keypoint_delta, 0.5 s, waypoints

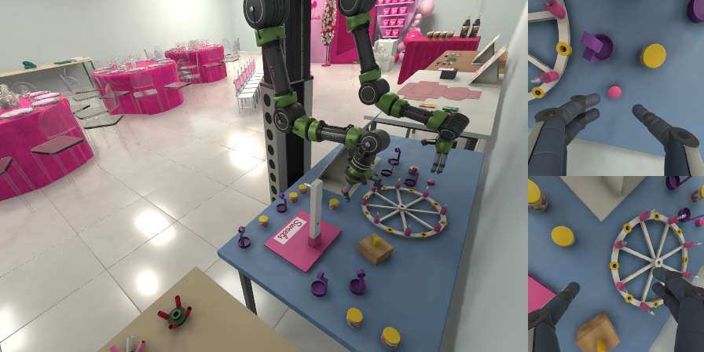R 321 605 755, 32 92 23, 92 -36 14, 100, tips 0 -59 145, 12 58 147, -12 58 146. L 713 649 953, 0 100 0, 48 0 88, 44, tips 0 31 146, 12 -30 146, -12 -30 146. Base. Camera 740, -5 55 83, 100 9 0

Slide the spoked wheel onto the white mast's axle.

R500500500496501500505498501t500500500i500500500m500500500 L502573499502500505498500497t500499500i500500500m500500500
